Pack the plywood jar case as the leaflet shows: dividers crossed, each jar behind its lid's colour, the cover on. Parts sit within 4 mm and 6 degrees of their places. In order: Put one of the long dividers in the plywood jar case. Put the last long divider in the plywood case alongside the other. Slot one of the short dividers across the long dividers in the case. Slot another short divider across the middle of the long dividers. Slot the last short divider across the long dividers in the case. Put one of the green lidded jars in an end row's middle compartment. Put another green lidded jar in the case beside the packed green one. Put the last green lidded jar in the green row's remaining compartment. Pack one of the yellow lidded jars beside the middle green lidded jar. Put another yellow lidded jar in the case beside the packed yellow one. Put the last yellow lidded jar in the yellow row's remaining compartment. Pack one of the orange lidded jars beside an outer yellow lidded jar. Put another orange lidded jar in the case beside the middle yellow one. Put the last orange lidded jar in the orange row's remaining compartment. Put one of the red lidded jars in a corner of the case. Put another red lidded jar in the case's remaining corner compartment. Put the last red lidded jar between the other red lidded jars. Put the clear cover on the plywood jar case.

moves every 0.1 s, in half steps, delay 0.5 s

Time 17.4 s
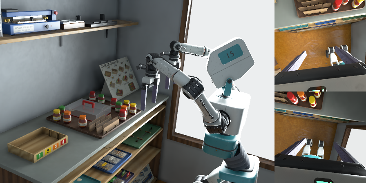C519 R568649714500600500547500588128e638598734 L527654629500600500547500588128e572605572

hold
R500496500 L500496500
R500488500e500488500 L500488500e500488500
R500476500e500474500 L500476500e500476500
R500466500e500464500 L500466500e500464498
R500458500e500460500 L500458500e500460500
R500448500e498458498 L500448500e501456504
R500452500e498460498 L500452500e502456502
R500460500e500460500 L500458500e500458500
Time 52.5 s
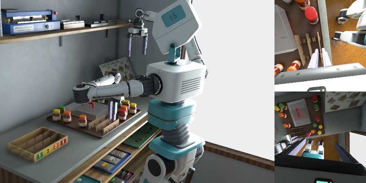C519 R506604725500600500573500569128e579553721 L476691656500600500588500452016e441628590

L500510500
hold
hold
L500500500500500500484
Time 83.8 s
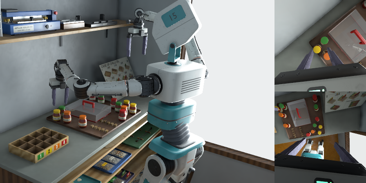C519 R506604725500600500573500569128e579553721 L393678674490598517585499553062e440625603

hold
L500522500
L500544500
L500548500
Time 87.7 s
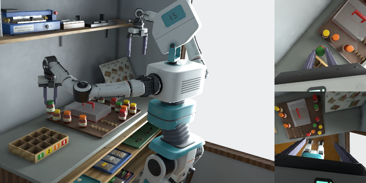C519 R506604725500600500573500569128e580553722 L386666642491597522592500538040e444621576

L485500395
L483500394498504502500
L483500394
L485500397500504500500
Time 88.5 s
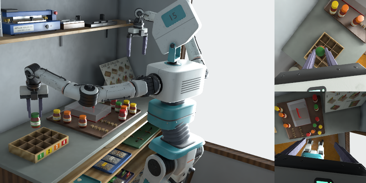C519 R506604725500600500573500569128e580553722 L379666595492597523595500532040e454617557

L499506496500500502500
hold
hold
L502520500
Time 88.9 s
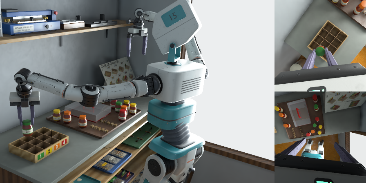C519 R506604725500600500573500569128e580553722 L377667577493597524595499530040e455617556

L502544500500502500500
L502556498
L502558500
L500556500
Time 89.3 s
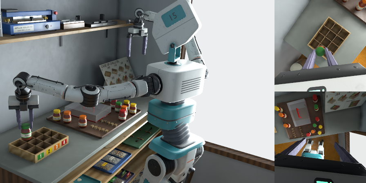C519 R506604725500600500573500569128e580553721 L376670574493597523596500529040e455617555

L500552500
L500542500
L500530500
L500516500
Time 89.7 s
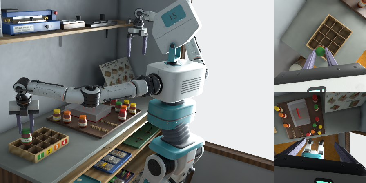C519 R506604725500600500573500569128e580553722 L376677574493597523596500529040e456617554

hold
hold
hold
L500502500500500500522
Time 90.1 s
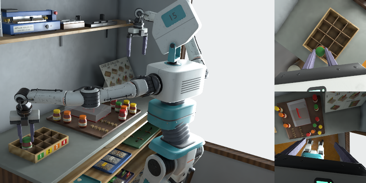C519 R506604725500600500573500569128e580553722 L376690574493597523596500529040e456618554

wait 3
L500502500
hold
L500488498
L500466500
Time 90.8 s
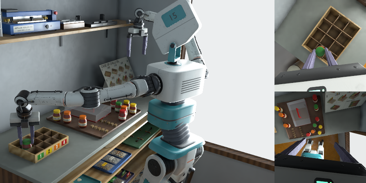C519 R506604725500600500573500569128e580553722 L376692574493597523596500529040e456619555

L502446511
L508434528
L513444554
L520472580
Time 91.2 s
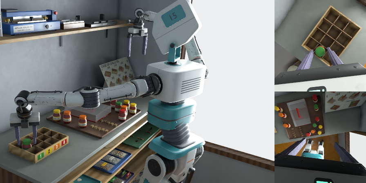C519 R506604725500600500573500569128e580553722 L376692574493597523596500529062e456619555

L525496597500498498500
L523502603
L523502603
L526500601
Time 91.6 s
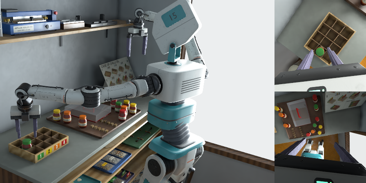C519 R506604725500600500573500569128e579553721 L377682577493597523596500529062e457617553

L525500603502498500500
L524500601e478508528
L524500601e474506535
L526500601
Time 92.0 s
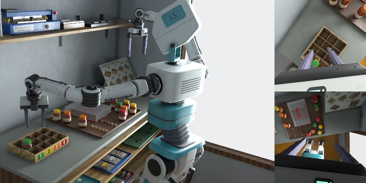C519 R506604725500600500573500569128e579553721 L382678596493597523595500530062e456617554

L526500601500498500500
L524500601
L524500601
L524500601
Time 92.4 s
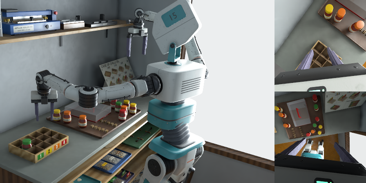C519 R506604725500600500573500569128e580553722 L386678616492597523595500531062e453619559

L524500601500498498500
L524500601
L524500599e485502570
L522500590502498502500
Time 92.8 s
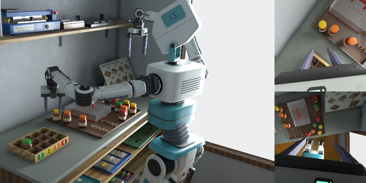C519 R506604725500600500573500569128e580553721 L392678641492597522595501532062e447622569

L517498573
L512500550
L506500528
hold
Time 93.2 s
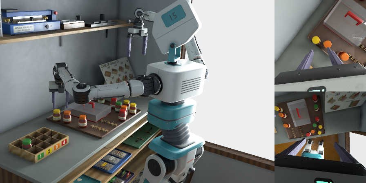C519 R506604725500600500573500569128e580553721 L398678663493597522595500533062e442625585

hold
hold
B500500497
B499500487
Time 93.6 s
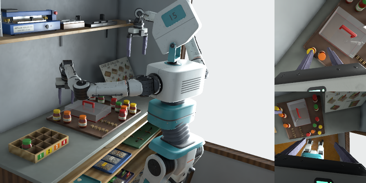C519 R506604725500600500573500569128e580553721 L401678678492597523594500533062e440625598

B499500472
L502500502 B498500458
R504500503 L503500505 B497500447
B497500438
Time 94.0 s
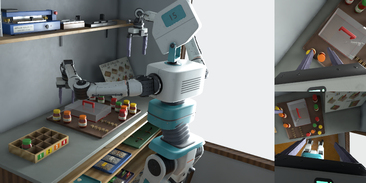C519 R506604725500600500573500569128e580553722 L402678680491597523594500533062e440626598

B497500431
L500500502 B496500428
B496501428
B497501432
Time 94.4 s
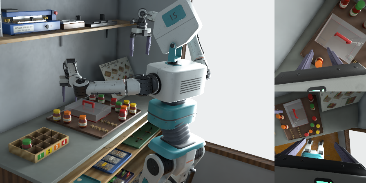C519 R512604728500600500577500564128e586553720 L405678690493597524596500528062e438626608

L498500498500500500500 B497500438
L498500500 B497500447
B498500459
B499500472
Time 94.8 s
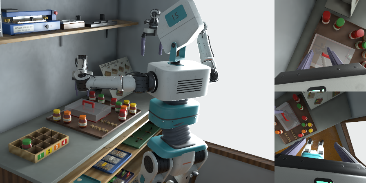C519 R535604737500600500589500546128e605553714 L423679724498597524600500506062e436626635

R496500499 L496502497 B500500487
L496502497
L496500497
R498500500
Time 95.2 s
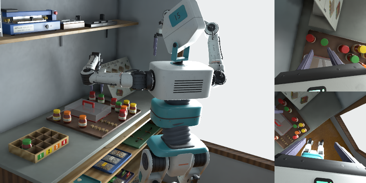C519 R556604741500600500596500528128e620553704 L443678749503597524599500487062e440626659

hold
hold
hold
L500518502
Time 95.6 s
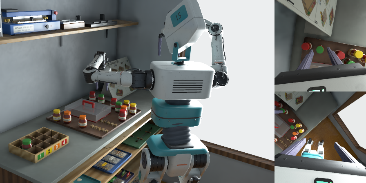C519 R562604741500600500597500523128e624553702 L449678755504597524598500482062e441626665

L499536504
L499550506
L499556506
L500546502
L500530500
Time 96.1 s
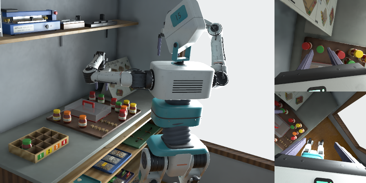C519 R561604741500600500597500523128e623553702 L449678755504597524598500482062e441626665

L500514500
hold
hold
L500500500500500500460
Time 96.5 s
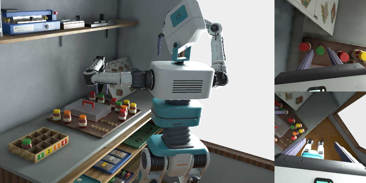C519 R561604741500600500597500523128e623553702 L449688756504597524598500482062e442629665

L500500500500500500460
L500500500500500500460
hold
L500500500500500500460
L500500500500500500490
L500500500500500500490
